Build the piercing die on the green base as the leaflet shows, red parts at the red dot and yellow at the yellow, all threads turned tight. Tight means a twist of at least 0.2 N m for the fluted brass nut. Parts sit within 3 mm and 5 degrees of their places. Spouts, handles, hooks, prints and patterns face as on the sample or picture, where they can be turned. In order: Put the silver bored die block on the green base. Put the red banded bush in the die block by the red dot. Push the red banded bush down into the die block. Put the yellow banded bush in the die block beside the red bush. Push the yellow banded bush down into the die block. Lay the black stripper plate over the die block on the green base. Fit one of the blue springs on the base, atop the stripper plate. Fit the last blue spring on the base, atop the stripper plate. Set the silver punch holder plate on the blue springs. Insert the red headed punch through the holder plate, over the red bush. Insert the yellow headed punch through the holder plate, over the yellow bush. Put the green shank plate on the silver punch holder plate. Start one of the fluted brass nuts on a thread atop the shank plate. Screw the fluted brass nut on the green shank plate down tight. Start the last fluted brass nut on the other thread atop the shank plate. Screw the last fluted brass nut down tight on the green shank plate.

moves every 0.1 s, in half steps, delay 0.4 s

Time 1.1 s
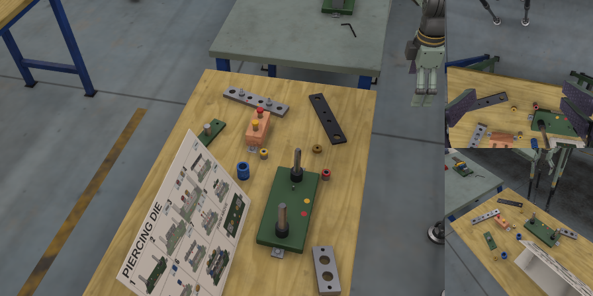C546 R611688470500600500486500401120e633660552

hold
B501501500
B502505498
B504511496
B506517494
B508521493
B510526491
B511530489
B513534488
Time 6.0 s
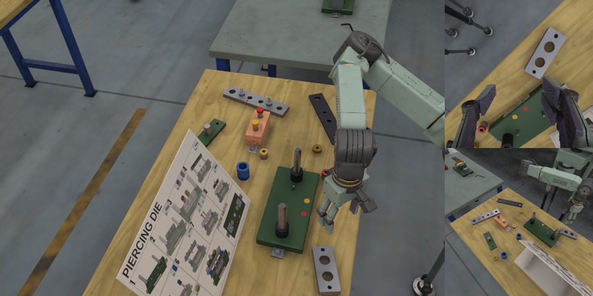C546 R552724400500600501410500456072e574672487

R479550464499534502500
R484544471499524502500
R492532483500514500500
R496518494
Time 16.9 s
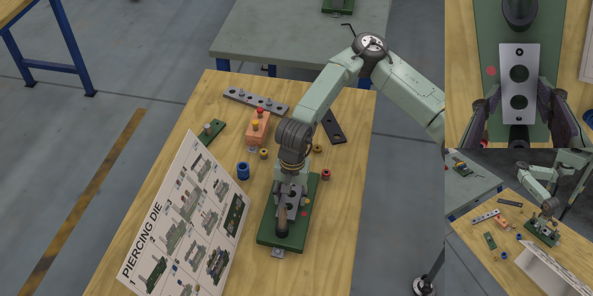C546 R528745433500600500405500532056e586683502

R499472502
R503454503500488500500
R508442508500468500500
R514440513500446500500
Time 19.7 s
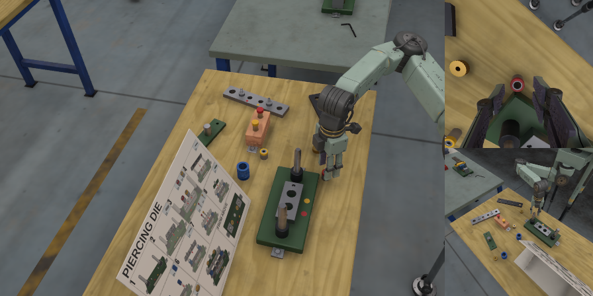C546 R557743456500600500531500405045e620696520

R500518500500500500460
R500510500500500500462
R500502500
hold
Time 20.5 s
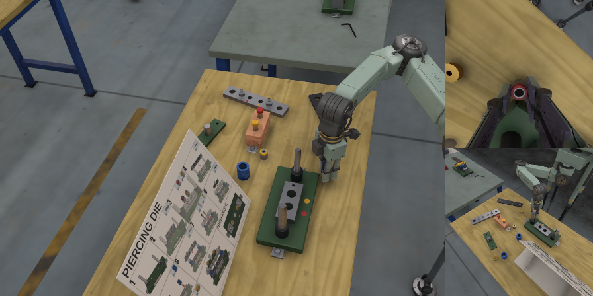C546 R557749457500600500531500405024e621699520

R496464498500504500500
R491442491500516500500
R482434481500526500500
R472434470500534500500
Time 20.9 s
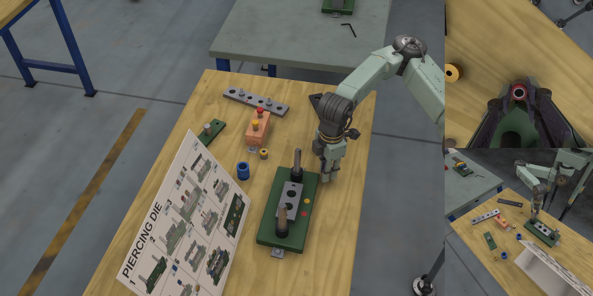C546 R557749457500600500531500405023e621699520

R461446461500536500500
R451458452500538500500
R445470447500538500500
R444482444500538500500
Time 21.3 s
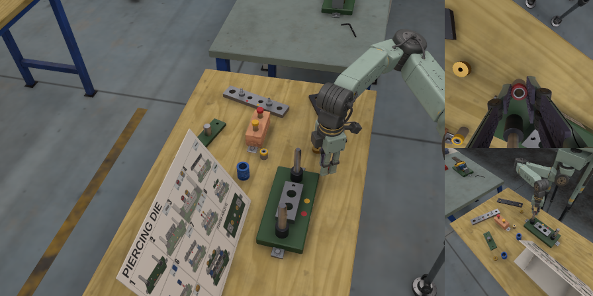C546 R555739455500600500521500402023e618692519

R442490444499540502500
R444498444499540502500
R444504444499538502500
R445512445500536500500
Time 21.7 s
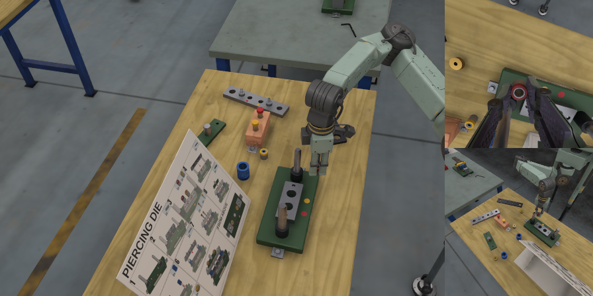C546 R546730446500600500495500400023e605682513

R446518448499534502500
R462522463499524502500
R477520479499514502500
R491514491
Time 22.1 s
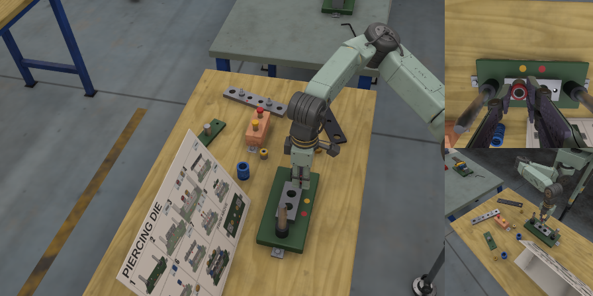C546 R534729435500600500467500406023e591677504

R499506497500502500500
R500500500
hold
R500500500
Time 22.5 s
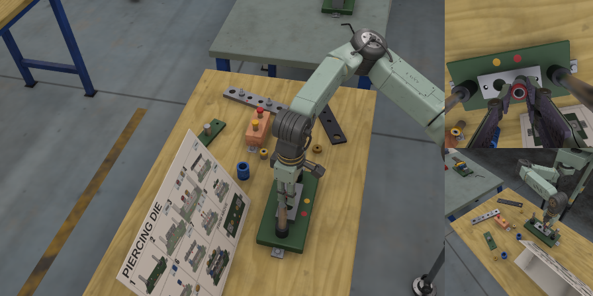C546 R526733426500600500450500413023e582677497

R503508499
R503518499
R500520500
R500518500
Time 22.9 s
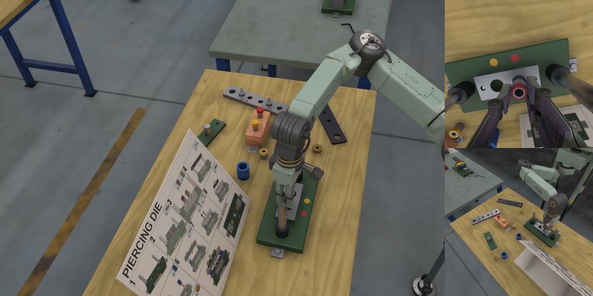C546 R525734426500600500450500414023e581677497

R500516500
R500518500
R500522500
R500524500500500500500
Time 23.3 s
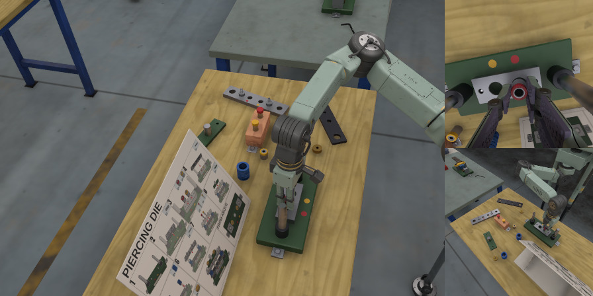C546 R525737426500600500450500414023e581678497

hold
hold
hold
R500510500
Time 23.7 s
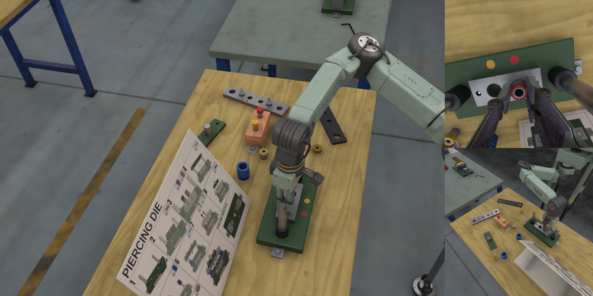C546 R525738426500600500450500414023e581679497

R500502500500500500510
R500500500
R500498500
hold
R500496500
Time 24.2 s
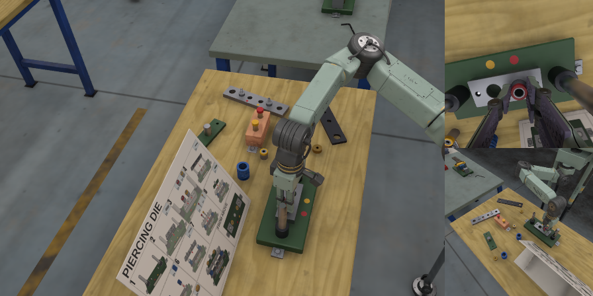C546 R525739426499600500450500414023e581679497

R500488500
R500478500
R499474502
R499476502501500498467
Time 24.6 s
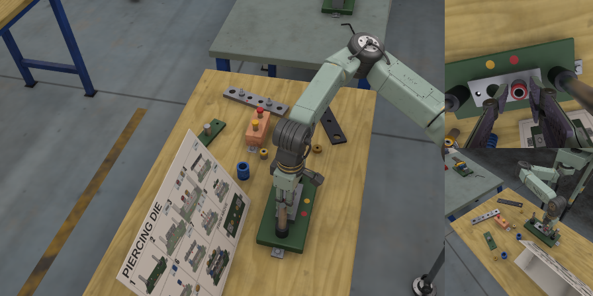C546 R525739426499600500450500414033e581679497

R500488500
R501500498500500500500
R500508500
R499508502
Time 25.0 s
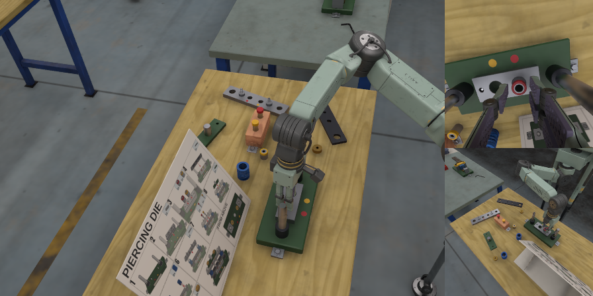C546 R525734426499600500450500414033e581677497

R500508500
R500510500
R500512500
R500516500
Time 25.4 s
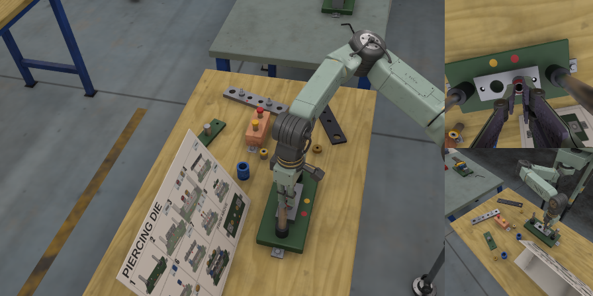C546 R525734426500600500450500414006e581677497

R500518500
R500526500
R500534500
R500540500
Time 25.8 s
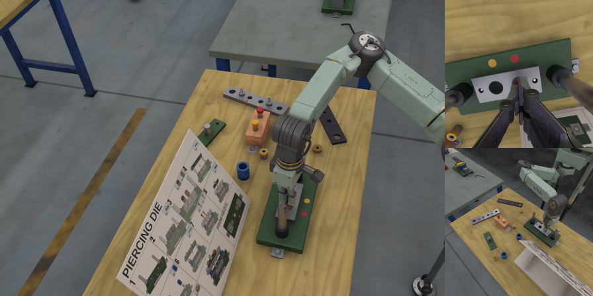C546 R525736426499600500450500414000e581678497

R500544500
R500546500
R500542500
R500536500
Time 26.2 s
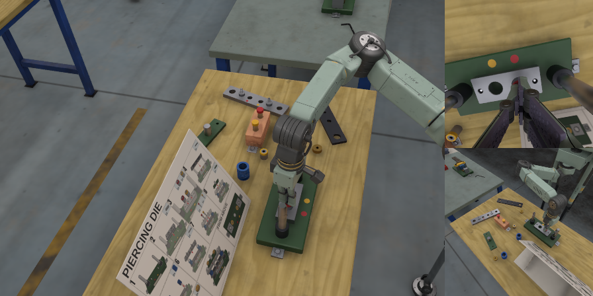C546 R525736426499600500450499414000e581678497

R500532500
hold
hold
R500514500501500498510
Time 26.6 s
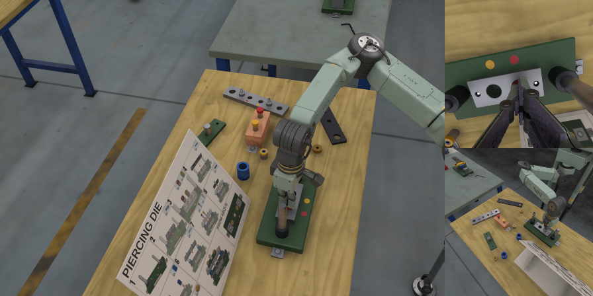C546 R525739426499600500450499414000e581680497

R499496502501500498508
R498468514500502500500
R494442534500506500500
R487438564500512500500
R480458585500518500500
R476478603500520500500e546490529
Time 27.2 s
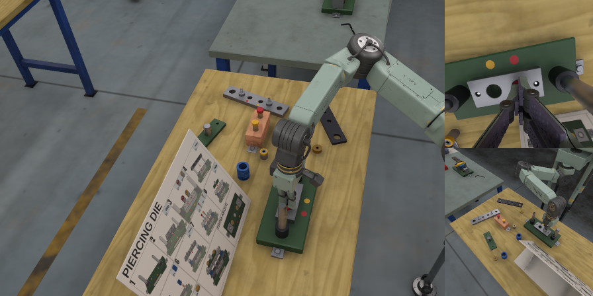C546 R525739426500600500450500414000e581679497

R478494608500520500500
R476510608500520500500
R476522608500520500500
R478532604503520499500
